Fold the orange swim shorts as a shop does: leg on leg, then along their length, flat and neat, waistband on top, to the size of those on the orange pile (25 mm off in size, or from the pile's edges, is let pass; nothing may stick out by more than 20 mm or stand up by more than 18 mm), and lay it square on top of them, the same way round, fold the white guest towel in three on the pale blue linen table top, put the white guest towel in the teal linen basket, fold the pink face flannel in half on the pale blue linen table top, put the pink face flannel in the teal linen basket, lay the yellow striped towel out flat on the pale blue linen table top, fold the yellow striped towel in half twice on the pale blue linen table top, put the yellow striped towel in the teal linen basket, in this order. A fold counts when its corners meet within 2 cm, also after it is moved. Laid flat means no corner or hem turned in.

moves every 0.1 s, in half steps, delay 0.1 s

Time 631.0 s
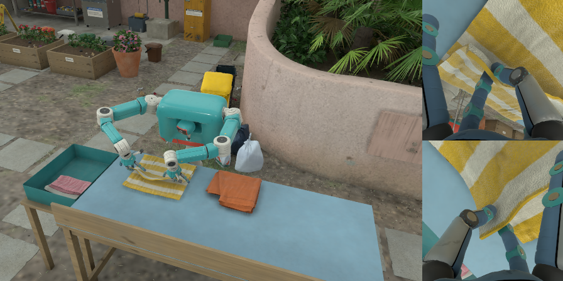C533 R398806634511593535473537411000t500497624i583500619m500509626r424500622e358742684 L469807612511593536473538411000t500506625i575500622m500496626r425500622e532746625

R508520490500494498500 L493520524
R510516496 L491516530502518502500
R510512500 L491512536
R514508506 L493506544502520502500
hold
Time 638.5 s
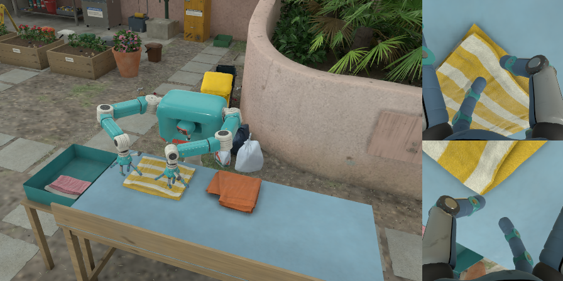C533 R394799614500600500469500405027t500480623i596500608m500520624r404500609e359736684 L465799592500600500474500403027t500520623i592500612m500480624r405500610e535736625

hold
R510502510 L497504536
L497506534
hold
L497504538
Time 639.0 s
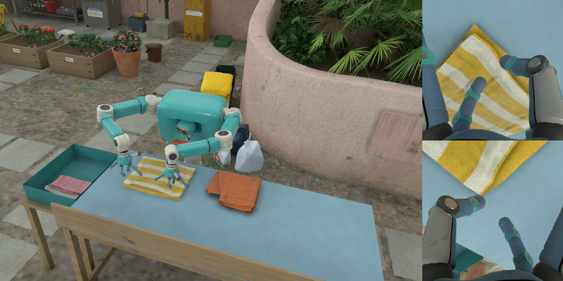C533 R394799614500600500469500405027t500480623i596500608m500520624r404500609e359736684 L465799591500600500474500403027t500520623i592500612m500480624r405500610e535736625

hold
B500500501
B500500511
B500500528
R512500506 L499504534 B499500546
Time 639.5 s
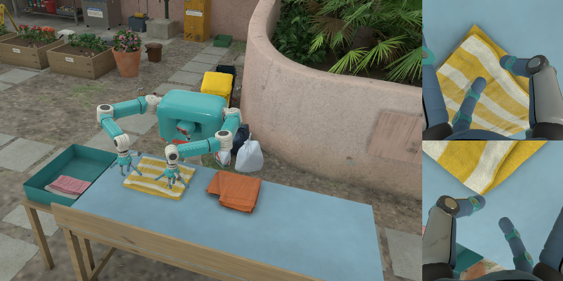C533 R394799614500600500469500405027t500480623i596500608m500520624r404500609e359736683 L466799591500600500474500403027t500520623i592500612m500480624r405500610e535736625

B500500554
R510502490 L506508514 B501499549
R505506484502502500500 L506510500502504500500 B501500529
R496502496500504500500 L500504506500502500500
R494496508 L494496514
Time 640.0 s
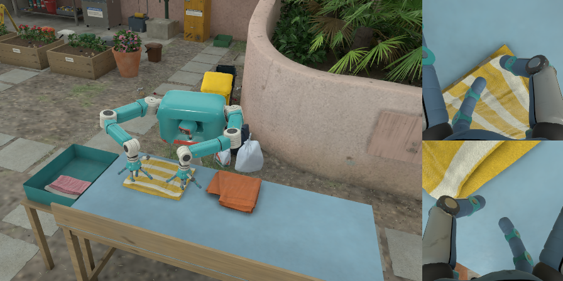C533 R409799603500600501481501402027t500480623i596500608m500520624r404500609e368737666 L482800591501600501483501402027t500520623i592500612m500480624r405500610e547737631

L500500510500500500500
L506502506
L506502504
hold
L499498516498502500500
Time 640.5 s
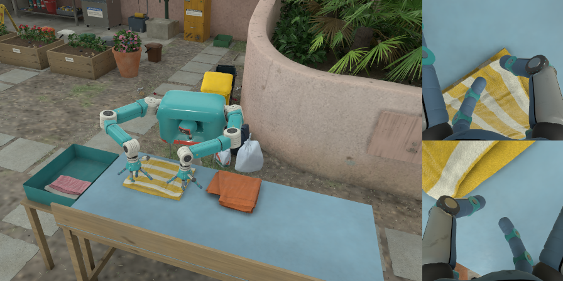C533 R409799602500600500481500402027t500480623i596500608m500520624r404500609e368737665 L483799589501600501485501401027t500520623i592500612m500480624r405500610e547737631

hold
hold
R504502504500498500500t500498500m500503500 L503502522500498500500t500503500m500497500 B500500500
R506500504500494500500t500491500m500509500 L505502532500492500500t500509500m500491500
R508498506500492500500 L509502540500488500500
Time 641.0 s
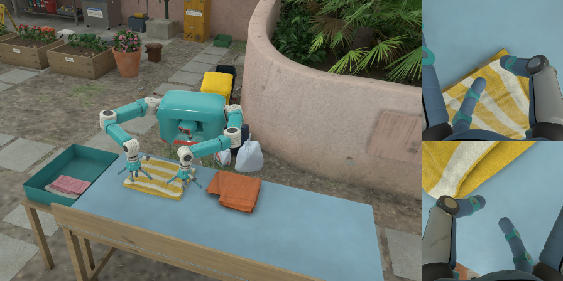C533 R409799603501600500482500402028t500479623i596500608m500520624r404500609e368737666 L483799590501600500487500401028t500521623i592500612m500479624r405500610e548737631

R510498504500490500500 L509502544498486500500
R514500502500488500500 L510504548498482500500
R516500501500486502500 L510504552500478500500
R518502503500484502500 L510504556500474500500
R522502503500482500500 L512504560498472500500
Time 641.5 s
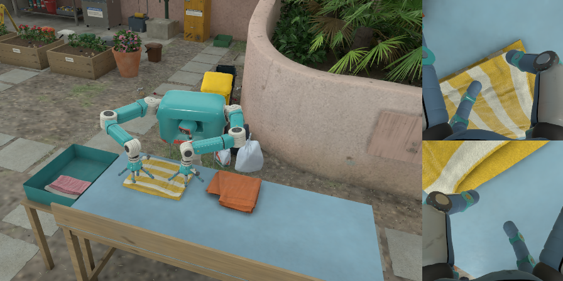C533 R411799603500600500492500400045t500471623i596500608m500529624r404500609e369737665 L485799601501600499503499400045t500529623i592500612m500471624r405500610e554736631

R526502501498482500500 L512506562498472500500e494504500
R528500501498480500500 L512506562500470500500
R530500501500478500500 L512506560500470500500
R530502501500476500500 L512506558500470500500
R536502503500470500500 L512508556500470500500
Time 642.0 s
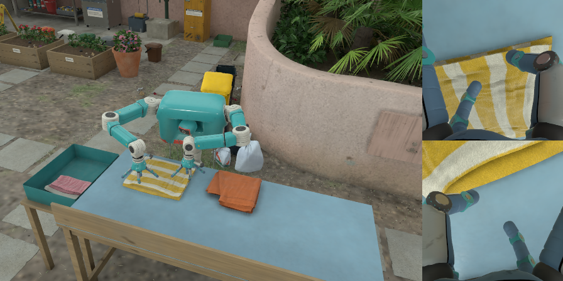C533 R417799602500600500510500401045t500471623i596500608m500529624r404500609e373738662 L487800616501600497530497405045t500529623i592500612m500471624r405500610e560734631

R540502503498466500500 L510508554498468500500
R546502505498462500500 L510508552498468498500
R550504504498462498500 L510506550500470498500
R554504502498462498500 L509508546502472502500
R556504502498462500500e549514472 L509510544502470504500
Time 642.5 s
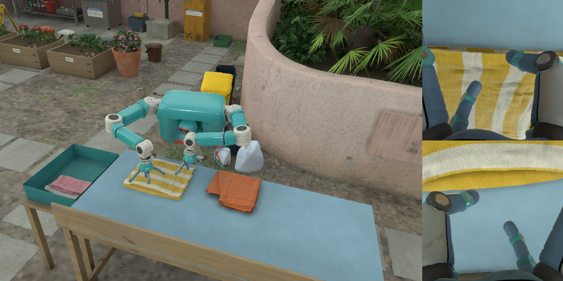C533 R428800602501600499542499409045t500471623i596500608m500529624r404500609e379739658 L489802630503600496556495417045t500529623i592500612m500471624r405500610e561734631

R560504504498462500500 L511510544504470506500
R560504504498462498500 L511512546504472506500
R556506502500462498500 L509514546506472506500
R554504502500462500500 L507514544506470506500
R552506502498466500500 L509514542504470506500
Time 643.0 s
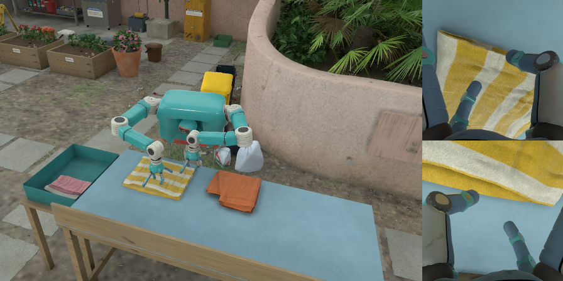C533 R443801602502600499571497430045t500471623i596500608m500529624r404500609e389740653 L491804641498600499576501435045t500529623i592500612m500471624r405500610e563736631

R548506502498470500500 L511516540504472506500
R544506501500478502500 L509514536504472506500e502518498
R544508501502484506500e558514484 L507514530506470506500
R542510501502488506500 L505512522506470506500
R542508501502488506500 L505512518504472506500
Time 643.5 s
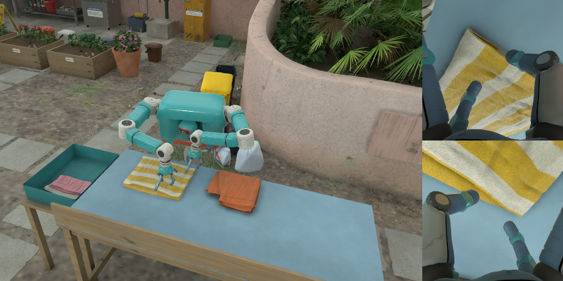C533 R455803601500600500587500450045t500471623i596500608m500529624r404500609e400742649 L492808650492600502591508459045t500529623i592500612m500471624r405500610e566739631

R540514503502488506500 L504514514502480504500
R540512503502488506500 L502510506502490504500
R540514503502488506500 L502510504500496502500
R538516501502488504500 L504510504
R536518501502490504500 L502508504
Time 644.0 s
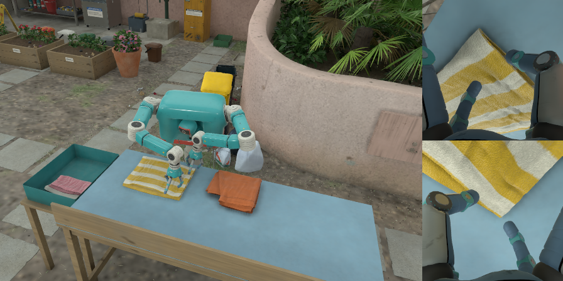C533 R465806600495600502592505460045t500471623i596500608m500529624r404500609e413743647 L492810652487599503596513474045t500529623i592500612m500471624r405500610e568742632

R534516503502490506500 L502508504
R530514503502490506500 L502508504
R526514503502490504500 L502506504
R522514503500492504500 L502504504
R518510505500494504500 L502504504
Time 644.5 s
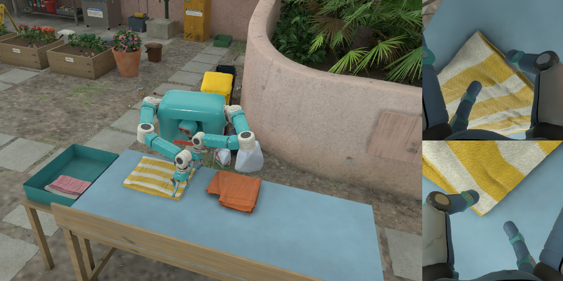C533 R474810599490599504595510470045t500471623i596500608m500529624r404500609e426746647 L492812652488599503596513474045t500529623i592500612m500471624r405500610e568743632

R514508506500494502500 L502504504
R512508506 L502504504
R506504506500498500500
hold
L502502504
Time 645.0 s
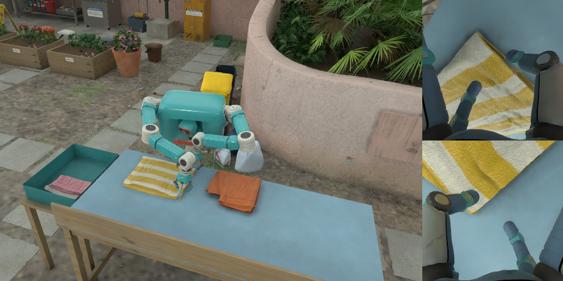C533 R477813599488599503596512474045t500471623i596500608m500529624r404500609e431747648 L492813652488599503596513474045t500529623i592500612m500471624r405500610e568743632

hold
hold
hold
hold
L502502506
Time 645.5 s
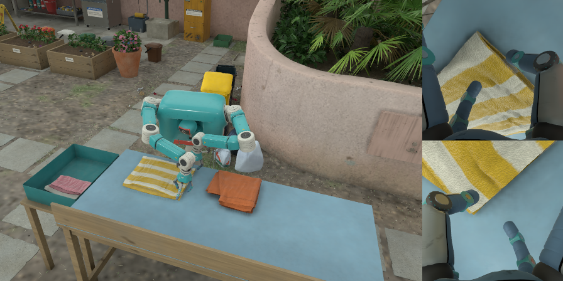C533 R477812599488599503596512474045t500471623i596500608m500529624r404500609e431747648 L492813652488599503596513474045t500529623i592500612m500471624r405500610e568743632

hold
hold
hold
R498504506 L502506504
R494510506 L502510504
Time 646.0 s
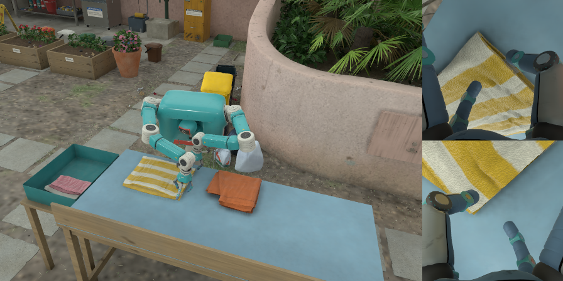C533 R477812599488599503596512474045t500471623i596500608m500529624r404500609e431747648 L492813652488599503596513474045t500529623i592500612m500471624r405500610e568743632

R492514506 L504516504
R490516506 L504518504
R490516504 L502518504
R490518504 L502518504
R494516506 L502518504
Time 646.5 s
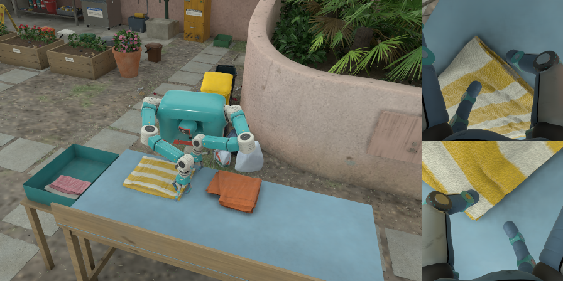C533 R475816598488599503596512474045t500471623i596500608m500529624r404500609e429749648 L493816652488599503596513474045t500529623i592500612m500471624r405500610e567746632

R498514508 L502518504
R500514508 L502518504
R500514508 L504516504
R502512508 L504514504
R502510508 L502512504
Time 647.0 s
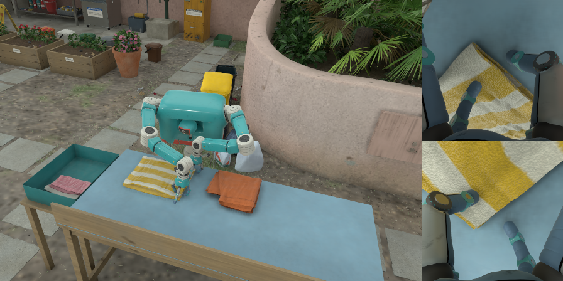C533 R474820598488599503596512474045t500471623i596500608m500529624r404500609e429752648 L493820652488599503596513474045t500529623i592500612m500471624r405500610e567749632

R500508508 L502510504
R500504506 L502508504
R500502506
hold
Rm500501500
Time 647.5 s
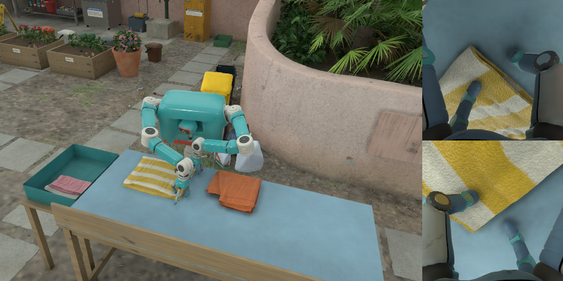C533 R474822598488599503596512474045t500471623i596500608m500528623r404500609e430753649 L493822652488599503596513474044t500529623i592500612m500471623r405500610e567750632

Lm500500499
hold
R500502508 L502506504
Rt500501500m500502500
R500504508
Lt500501501
hold
Lm500500501
Rt500505500m500498501 Lt500497501m500503501r499500499
R498502508502500502500m500497501 L500506506t500495500m500504500
R496502508502500504500t500506500m500496501 L496506506502500502500t500495500m500505500
R494504508t500506500m500495500 L496506506502500504500t500494500m500506500
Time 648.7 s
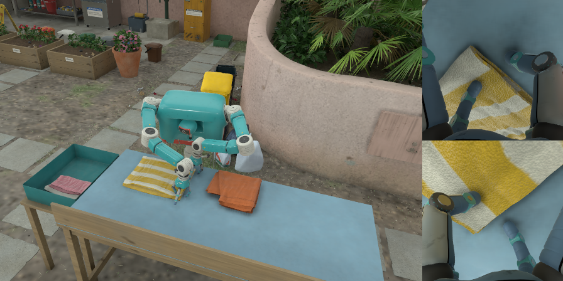C533 R474822598488599504596513474041t500474623i596500608m500528623r404500609e430753649 L493822652488599503596512474041t500526623i592500612m500472623r405500610e567750632

R492504510500500504500t500506500m500495500 L496506506502500506500t500495500m500505500
R492504510500500506500t500506499m500495500 L496506506t500495500m500505500
R494502508502500506500t500506499m500496500 L496506506500500506500t500495500m500505500
R494502510502500506500t500505500m500496501 L496504506500500506500t500496500m500505500
R494502510502500506500t500505500m500496500 L498504504502500506500t500496500m500505500
